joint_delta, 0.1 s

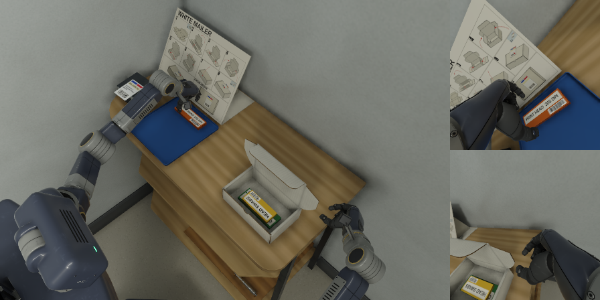R joints 49 83 -62 58 105 -64 19, 660 -246 1027, 1 74 -67, 100 -2 0, 13, tips 15 27 124, 16 67 125, 7 43 74, -10 41 66, -21 39 59. L joints 40 80 -52 47 47 -71 -7, 693 433 934, 0 21 -98, -100 1 0, 48, tips 15 -4 124, 15 -89 125, 6 -43 74, -10 -40 66, -21 -39 59. Torso joints 476. Base. Camera 94 -414 2019, 41 43 -80, 73 -68 0

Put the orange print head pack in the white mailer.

R500500500500500500500499t500500500i500500500m500500500r500500500l500500500 L500474494504484520509494t500494500i501506500m500500500r500499499l500500500 B500500500
